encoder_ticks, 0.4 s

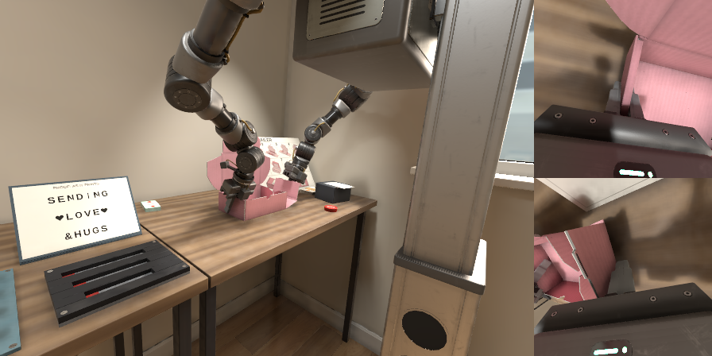R joints 62 47 -114 83 -25 4 -52, 469 -302 30, 10 42 -90, -6 -90 -43, 0. L joints 59 -2 -112 72 -47 -49 -27, 497 -8 23, 47 -1 -88, -4 -100 -1, 9. Torso joints 915. Base. Camera -147 540 299, 65 -74 -19, -75 -66 5
2756,2580,751,2991,1768,2095,1455,0,2715,2026,770,2863,1509,1488,1745,9,915,0,0,2048

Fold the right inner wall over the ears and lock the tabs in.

2725,2643,791,3089,1878,2018,1441,40,2709,2020,745,2855,1549,1470,1733,7,914,0,0,2048
